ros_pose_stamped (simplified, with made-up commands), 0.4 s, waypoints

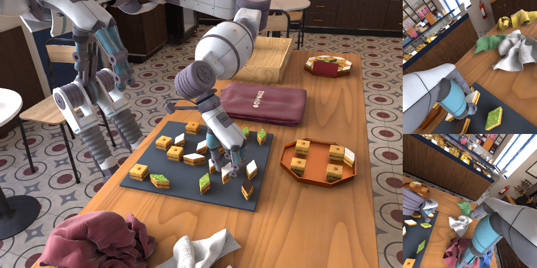R 573 -392 406, 0 0 -100, 100 0 0, 119, tips 21 -14 152, 30 130 154, 6 130 155. L 727 -176 82, 1 0 -100, -100 6 -1, 11, tips 21 -34 153, 24 -78 155, 9 -54 85. Base. Camera 1122 -764 652, -53 65 -54, 79 61 -5
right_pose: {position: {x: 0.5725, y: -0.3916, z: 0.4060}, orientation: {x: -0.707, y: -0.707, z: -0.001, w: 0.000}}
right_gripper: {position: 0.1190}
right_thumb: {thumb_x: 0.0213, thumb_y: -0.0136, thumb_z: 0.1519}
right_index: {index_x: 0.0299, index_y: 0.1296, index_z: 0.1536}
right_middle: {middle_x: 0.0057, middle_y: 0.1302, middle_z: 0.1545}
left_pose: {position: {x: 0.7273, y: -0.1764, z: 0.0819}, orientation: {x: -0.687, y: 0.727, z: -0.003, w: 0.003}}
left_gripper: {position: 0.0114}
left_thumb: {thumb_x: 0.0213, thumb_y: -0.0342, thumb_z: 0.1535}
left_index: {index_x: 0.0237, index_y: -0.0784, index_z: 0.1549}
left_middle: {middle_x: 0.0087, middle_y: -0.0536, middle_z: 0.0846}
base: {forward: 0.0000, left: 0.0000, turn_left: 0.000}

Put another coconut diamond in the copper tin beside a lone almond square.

right_pose: {position: {x: 0.5729, y: -0.3907, z: 0.4062}, orientation: {x: -0.707, y: -0.707, z: 0.000, w: 0.000}}
left_pose: {position: {x: 0.7469, y: -0.0967, z: 0.0892}, orientation: {x: -0.636, y: 0.772, z: -0.003, w: 0.004}}
left_gripper: {position: 0.0000}
left_thumb: {thumb_x: 0.0216, thumb_y: -0.0412, thumb_z: 0.1516}
left_index: {index_x: 0.0247, index_y: -0.0712, index_z: 0.1532}
left_middle: {middle_x: 0.0087, middle_y: -0.0540, middle_z: 0.0817}
base: {forward: -0.0001, left: -0.0001, turn_left: 0.000}
